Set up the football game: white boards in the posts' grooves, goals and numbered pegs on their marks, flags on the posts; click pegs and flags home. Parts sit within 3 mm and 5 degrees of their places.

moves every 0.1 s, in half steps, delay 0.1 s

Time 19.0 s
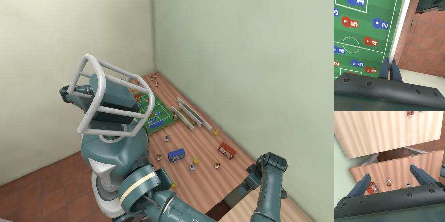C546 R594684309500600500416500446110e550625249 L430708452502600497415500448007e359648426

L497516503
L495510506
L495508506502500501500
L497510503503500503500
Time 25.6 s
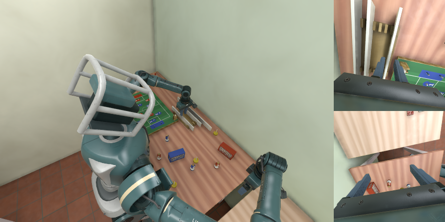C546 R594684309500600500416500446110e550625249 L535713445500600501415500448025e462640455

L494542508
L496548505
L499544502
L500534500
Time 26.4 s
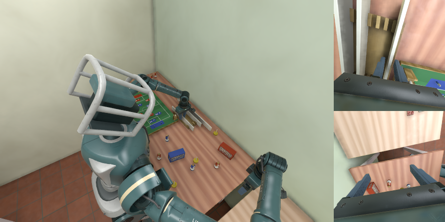C546 R594684309500600500416500446110e550625249 L534725447500600501416501446025e462647455

hold
hold
hold
hold
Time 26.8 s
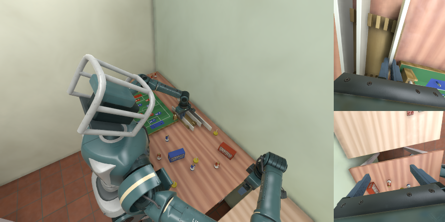C546 R594684309500600500416500446110e550625249 L534725447500600501416501446008e462647455

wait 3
L500484500
L500464500
L493436505500496500500e487464510
L484414510500492500500e477452512
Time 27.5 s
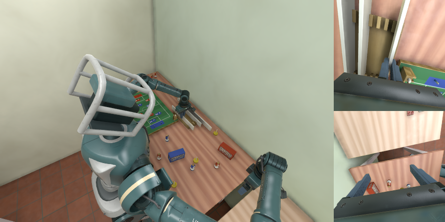C546 R594684309500600500416500446110e550625249 L534722447500600501416501446007e462645455

L463412526497484500500e452452520
L440426541497474500500
L422450553498466499500
L414470556498462499500
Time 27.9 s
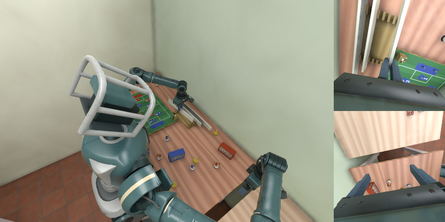C546 R594684309500600500416500446110e550625249 L527705452500600500422500437007e452636460

L412484559497462500500
L412494559499462502500
L410500561500462500500e416500508
L410500561500460500500
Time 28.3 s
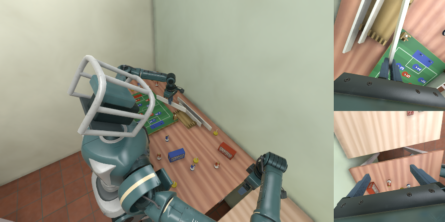C546 R594684309500600500416500446110e550625249 L509701464501600500442500418007e433636464

L412500559498460499500
L412502559498462499500
L413500560500462500500
L413500560500462500500
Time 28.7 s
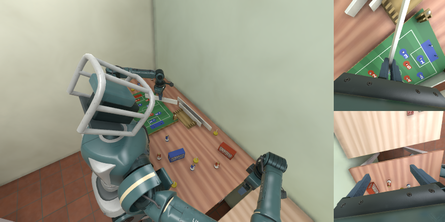C546 R594684309499600500416500446110e550625249 L490701477502600499468500405007e415637464

L413500560500462500500
L412500559500462500500
L410500561501460498500
L410500561501460498500
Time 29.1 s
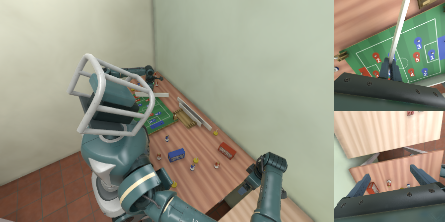C546 R594684309500600500416500446110e550625249 L472701490503600500495500400007e401639460

L410500561501460498500
L413502558500462500500
L410502561500462500500
L413502560501462498500
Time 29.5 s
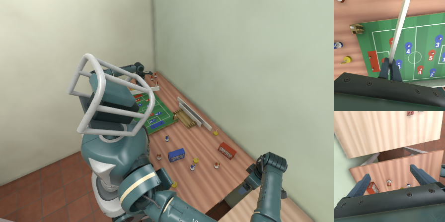C546 R594684309500600500416500446110e550625249 L454701503504600501524500403007e391641456

L416506557501464498500
L425512552503468500500
L451520534502478501500
L476524516
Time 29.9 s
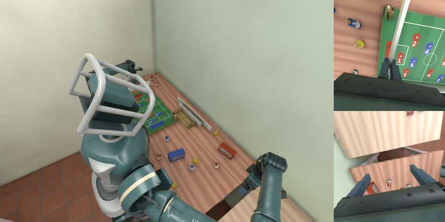C546 R594684309500600500416500446110e550625249 L437703515505600503547500412007e387642454

L493518505500498500500
hold
hold
hold
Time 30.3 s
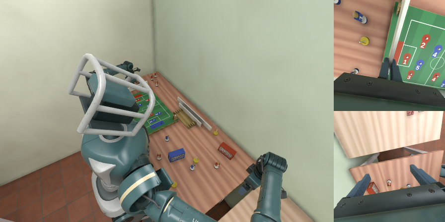C546 R594684309500600500416500446110e550625249 L433706517504600503552500414007e387642454

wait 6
L500498500
hold
hold
hold
L502508501
L503516503503498500500
L502522501
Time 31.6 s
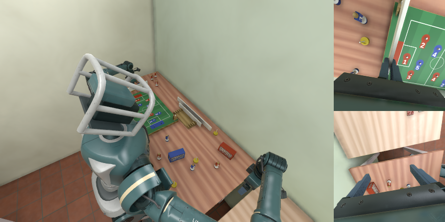C546 R594684309500600500416500446110e550625249 L434707517505600503552500414007e387642454

L498520499
L495514496
L494510495
L494508495499500502500
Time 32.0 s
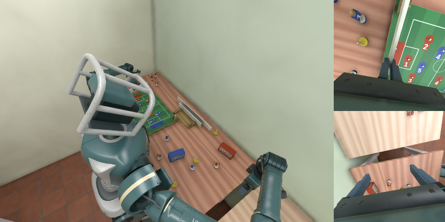C546 R594684309500600500416500446110e550625249 L434711517505600504552501415007e387642454

L497508497496500505500
L496510499495500506500
L496510499495498506500
L496510499496498505500
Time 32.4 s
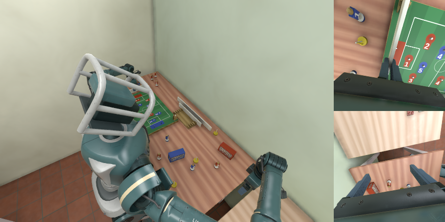C546 R594684309500600500416500446110e550625249 L433712517503600502552501414007e388642455

L497510497496500505500
hold
L496504499
hold
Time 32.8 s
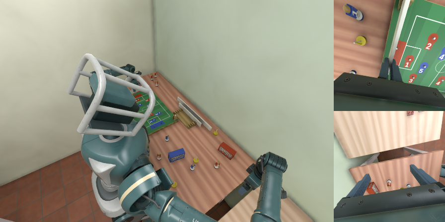C546 R594684309500600500416500446110e550625249 L434714517500600500552500414007e391642456

hold
L496510499
L497518500
L497526500
L498528499
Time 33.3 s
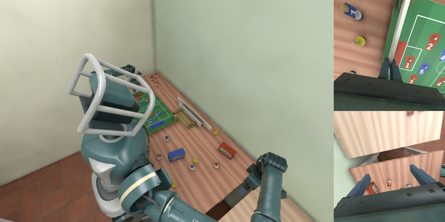C546 R594684309500600500416500446110e550625249 L434716517500600500552500414007e392643457

L500526500
L499522502
L499512502502500501500
L500504500
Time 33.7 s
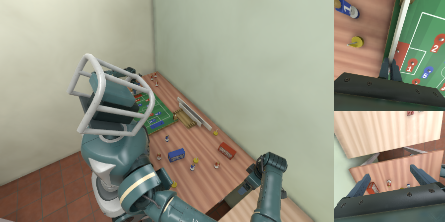C546 R594684309500600500416500446110e550625249 L434721517500600500552500414007e393643457

hold
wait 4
L502502501
hold
hold
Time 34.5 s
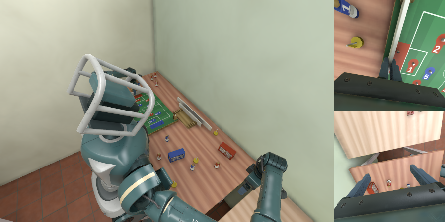C546 R594684309500600500416500446110e550625249 L434721517499600500552501414007e393643457

hold
L500502500500500500512
hold
hold
hold
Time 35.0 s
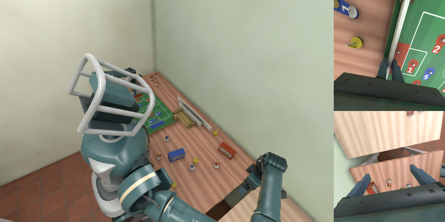C546 R594684309500600500416500446110e550625249 L434722517499600500552501414018e393643457

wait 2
L500484500
L501464498
L504434498498502499500
L507410495498504499500
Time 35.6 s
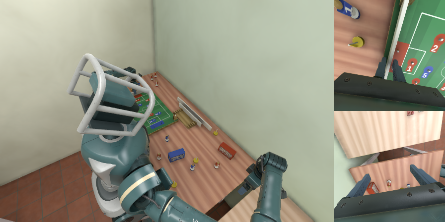C546 R594684309500600500416500446110e550625249 L434718517499600501552501414019e392643457

L512396492500508500500
L520394485500514500500
L532402477500524500500
L543414471499532502500
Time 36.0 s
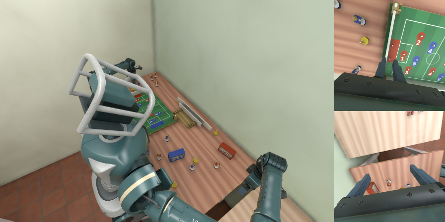C546 R594684309500600500416500446110e550625249 L436698515500600501547501412019e389641455

L551440467499536502500
L553464464498538499500
L553486461498540499500
L553496461498540499500
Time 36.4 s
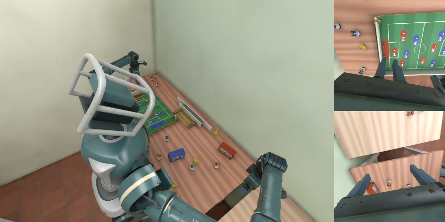C546 R594684309500600500416500446110e550625249 L446684508499600501523501403019e391640456

L555500462500540500500
L553500464500540500500
L555500462500540500500
L552500463498538499500
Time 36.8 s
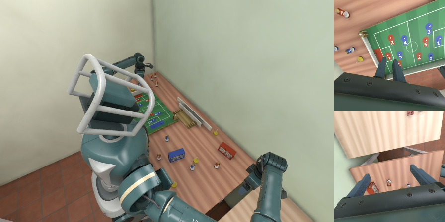C546 R594684309500600500416500446110e550625249 L457683501500600501495501400019e394640458

L553500461498540499500e523490506
L552500463500540500500e528488507
L553500464500538500500
L555500462498538499500
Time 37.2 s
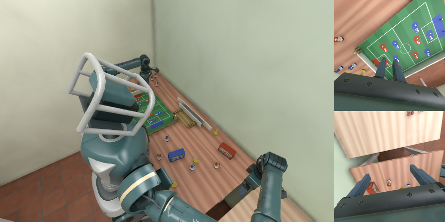C546 R594684309500600500416500446110e550624249 L467683493500600500467500406019e399638460

L553500461498540499500
L552500463500540500500
L552500463500540500500
L551500464500538500500
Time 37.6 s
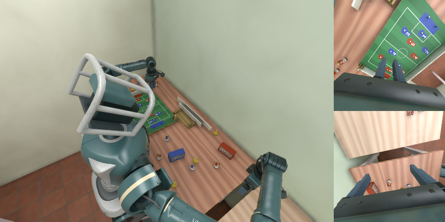C546 R594684309500600500416500446110e550625249 L478683485500600500441500419019e406637462

L551500464498536499500
L548500467498534499500
L536500475500526500500
L521500484501518498500e517488501
